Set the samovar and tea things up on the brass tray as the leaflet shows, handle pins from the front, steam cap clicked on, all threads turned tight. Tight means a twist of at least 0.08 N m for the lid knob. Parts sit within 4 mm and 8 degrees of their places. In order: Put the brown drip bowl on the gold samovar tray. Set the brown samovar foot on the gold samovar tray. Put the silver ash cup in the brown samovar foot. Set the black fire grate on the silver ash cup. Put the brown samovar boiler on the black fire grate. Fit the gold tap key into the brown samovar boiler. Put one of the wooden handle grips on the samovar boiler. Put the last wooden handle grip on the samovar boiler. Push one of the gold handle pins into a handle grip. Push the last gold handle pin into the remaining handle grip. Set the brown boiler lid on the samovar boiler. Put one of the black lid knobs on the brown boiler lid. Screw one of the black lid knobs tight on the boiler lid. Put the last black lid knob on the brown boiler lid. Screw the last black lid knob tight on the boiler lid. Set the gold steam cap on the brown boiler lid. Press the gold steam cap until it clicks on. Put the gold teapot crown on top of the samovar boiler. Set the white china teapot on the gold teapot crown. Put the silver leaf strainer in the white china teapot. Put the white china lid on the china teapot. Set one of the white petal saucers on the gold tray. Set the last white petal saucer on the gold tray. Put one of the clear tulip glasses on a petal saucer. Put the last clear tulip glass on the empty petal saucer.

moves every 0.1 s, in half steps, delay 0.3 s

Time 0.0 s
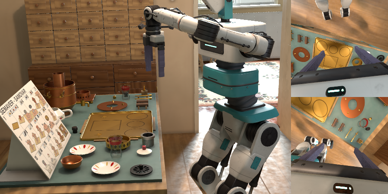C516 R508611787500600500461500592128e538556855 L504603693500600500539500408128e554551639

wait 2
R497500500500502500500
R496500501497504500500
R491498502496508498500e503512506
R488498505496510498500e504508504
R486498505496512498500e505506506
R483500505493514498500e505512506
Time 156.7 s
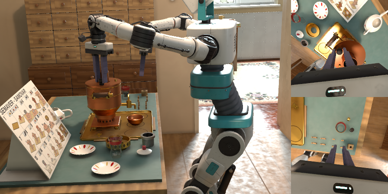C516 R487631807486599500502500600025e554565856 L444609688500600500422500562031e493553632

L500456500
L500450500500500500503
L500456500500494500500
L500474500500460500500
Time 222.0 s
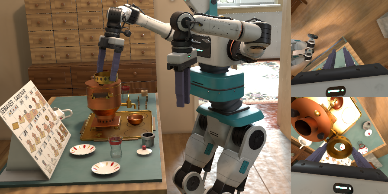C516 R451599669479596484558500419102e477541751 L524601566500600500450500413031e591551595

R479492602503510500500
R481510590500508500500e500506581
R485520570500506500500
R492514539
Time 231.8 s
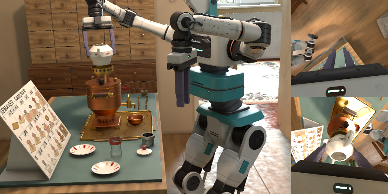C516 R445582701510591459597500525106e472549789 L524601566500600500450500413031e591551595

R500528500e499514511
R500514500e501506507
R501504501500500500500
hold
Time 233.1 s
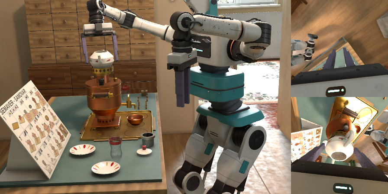C516 R445589701510591459597500525124e472552791 L524601566500600500450500413031e591551595

R502438496
R501456475507506502500
R503480449514512504500
R513512427517512504500
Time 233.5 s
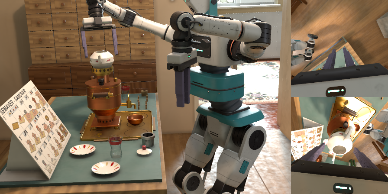C516 R445580701510591459597500525124e473548789 L524601566500600500450500413031e591551595

R523538418515510502500
R527554417513508502500
R527558419510506502460e505500428
R530562420508504503460
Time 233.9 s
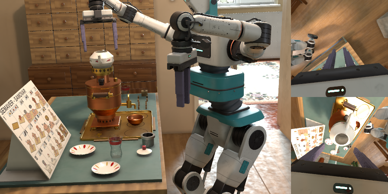C516 R447576691506594466598500519124e473542775 L524601566500600500450500413031e591551595

R531562421508504503460
R534564424508506500465
R538566428508508500500
R542568433507508502500
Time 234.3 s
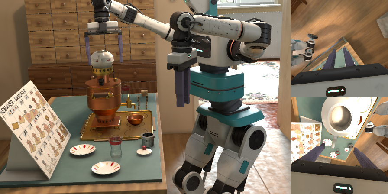C516 R453588673504597475599500514114e474542759 L524601566500600499450500413031e591551595

R543572437507508502500
R547576447506508500500
R551580455503508500500
R553582463501508501500
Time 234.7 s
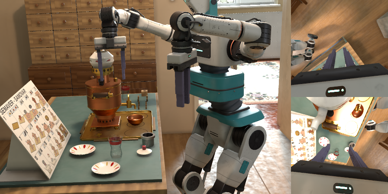C516 R461603657502598481600500509079e478547742 L524601566500600500450500413031e591551595

R557582468501506501500
R558584472503504500500
R561584475e513526470
R559584476500502500500
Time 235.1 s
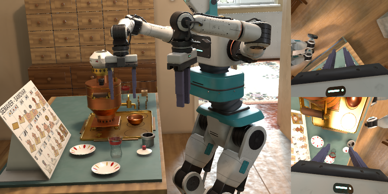C516 R472620647500599485600500502079e481553732 L524601566500600500450500413031e591551595

R558582478
R552574483
R542558487
R525532491
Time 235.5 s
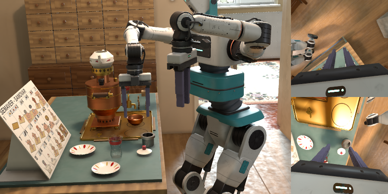C516 R485638641500599486600500500079e483560725 L524601566500600500450500413031e591551595

hold
hold
hold
R499522501
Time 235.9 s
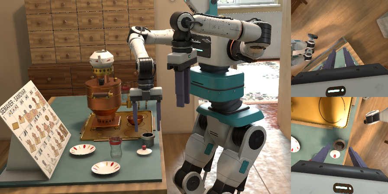C516 R494651638500599486600500500079e486565720 L524601566500600500450500413031e591551595

R499540501500502500494
R499532501
R500510500500500500500
R500500500500498500494
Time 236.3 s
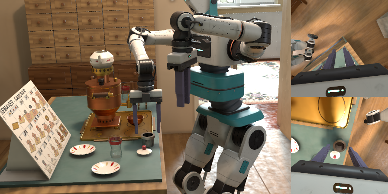C516 R494654639500599486600500500079e486566720 L524601566500600500450500413031e591551595

hold
R500500500500500500494
hold
R500500500500500500494
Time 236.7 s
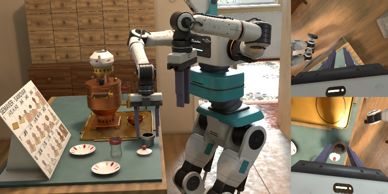C516 R494657638500599486600500500067e486569720 L524601566500600500450500413031e591551595

hold
hold
hold
R500500500500500500494
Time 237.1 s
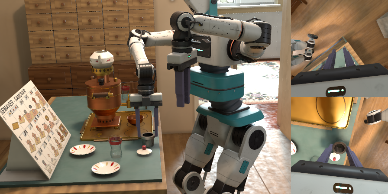C516 R494657638500599486600500500059e486569720 L524601566500600500450500413031e591551595

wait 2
R496484504
R491466511
R481448527
R471438545
R464430556
R464424559
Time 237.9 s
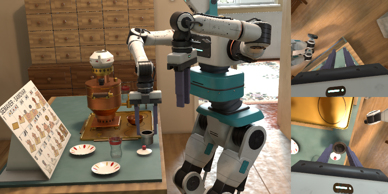C516 R493653640500599486600500500059e485567721 L524601566500600500450500413031e591551595

R465422560
R465422560
R465422560e488454564
R467420559
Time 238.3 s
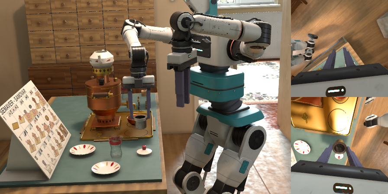C516 R486638651500599485600500500059e478557734 L524601566500600500450500413031e591551595

R470416556
R473414554
R473414551
R475410547
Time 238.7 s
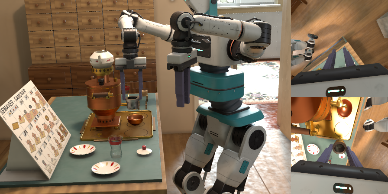C516 R478621664500599486600500500059e475547748 L524601566500600500450500413031e591551595

R478408544
R482406540
R483406534
R484404530e522464513
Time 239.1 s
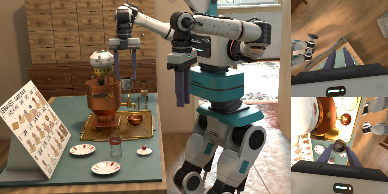C516 R472602675500599486600500500059e475540759 L524601566500600500450500413031e591551595

R483408532
R477414534
R467426538
R455440540
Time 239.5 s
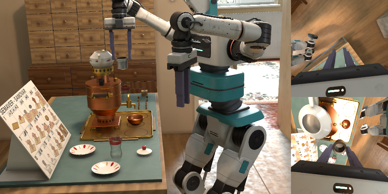C516 R469581683500599486600500500059e479534764 L524601566500600500450500413031e591551595

R445460544
R441478542
R443496538
R449508533
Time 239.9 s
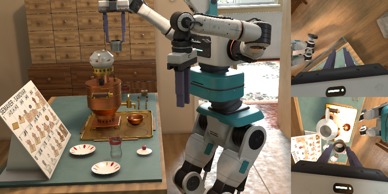C516 R462564691500599486600500500059e481529766 L524601566500600500450500413031e591551595

R456512526
R464512519
R480508510
hold
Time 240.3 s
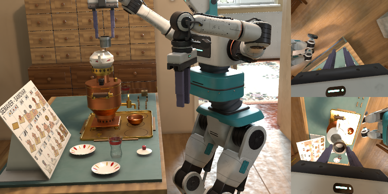C516 R450562699500599486600500500059e480531767 L524601566500600500450500413031e591551595

hold
hold
R501516499
R501534499
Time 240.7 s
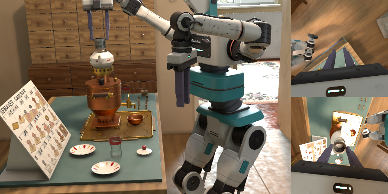C516 R445564702500599486600500500059e479532768 L524601566500600500450500413031e591551595

R500546500
R501550501e492514524
R501542501
R500530500
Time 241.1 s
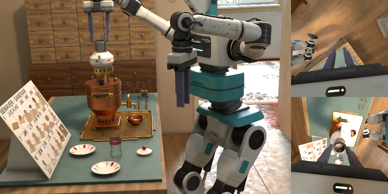C516 R445568702500599486600500500059e478534770 L524601566500600500450500413031e591551595

R500516500
hold
hold
R500502500500500500512
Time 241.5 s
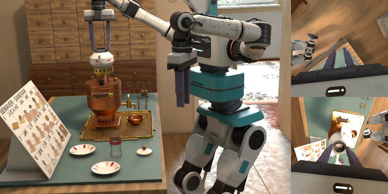C516 R445576702500599486600500500059e476536774 L524601566500600500450500413031e591551595

hold
hold
hold
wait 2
R499486501 L494508511499506499500
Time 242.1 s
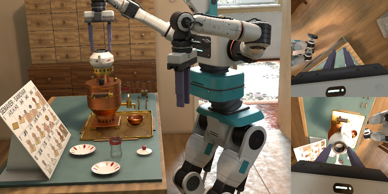C516 R445577702500599486600500500071e476537774 L524601566500600500450500413031e591551595

R500464506 L483524529497518497500
R490454522494500500500 L471540545496528496500
R472460549487500501500 L464550556497534494500
R452478567483500499500 L461556564497536494500
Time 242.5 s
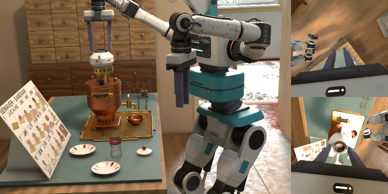C516 R445575702500599486600500500071e476537774 L523602568501600499447499415031e591551595

R439502570486500499500 L458562570495538494500e474508504
R434526564 L458566570493538495500e467508505
R433542560506500500500 L457568568495538497500e461510508
R442556555511500501500 L458570567495536497500
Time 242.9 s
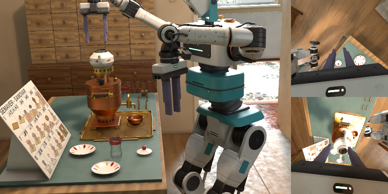C516 R438568713500597477600500499071e477537781 L515614580504600495427500431031e587554595

R456570550514500501500 L458568567495536497500
R473582548513500502500 L457566568496538498500
R493588544508500500500 L457566566496538498500
R507584534 L457568563493536498500
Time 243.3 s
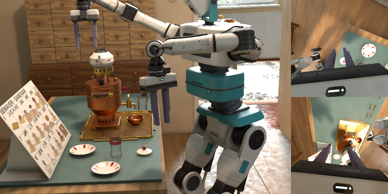C516 R424578725500598480600500500071e475542786 L506629595506599489411500455031e579556597

R514570525503500500500 L456570561493536498500e443522527
R513546515 L457566557494534500500e447520528
R507520505 L462556547496530501500
R501504501 L474540531496522501500
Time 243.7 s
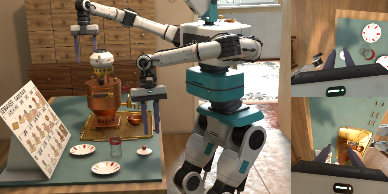C516 R423597734500599486600500500071e474550794 L497644609504598483402500481031e567561601

L488518513
hold
hold
hold
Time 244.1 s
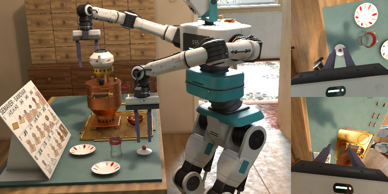C516 R425601736500599486600500500071e474553799 L490654618500598479400501501031e557566607

L500516500
L500530500
L501536499
L500528500
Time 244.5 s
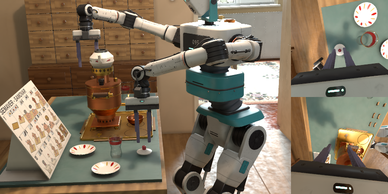C516 R425601736500599486600500500071e474553799 L490654618500598479400500501031e557566607

L500518500
hold
hold
L500498500500500500494
